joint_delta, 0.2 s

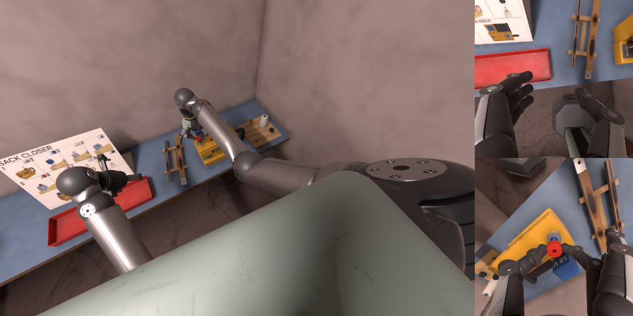R joints 40 -12 -6 62 -24 -103 -25, 652 -56 219, 0 0 -100, 49 87 0, 20, tips 0 -19 145, 23 85 142, 0 18 146, -23 87 141. L joints 2 -7 11 121 -2 -100 75, 524 264 252, 40 -4 -92, -9 -100 1, 68, tips 0 44 145, 23 -42 147, 0 -42 147, -23 -42 147. Torso joints 930. Base. Camera 118 -27 842, 47 -22 -85, -41 -91 0

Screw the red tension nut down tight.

R492507465517599499640485t500509497i500496501m500484494r500497502 L500500500501500500500501t500501500i500500500m500500500r500500500 B500500500
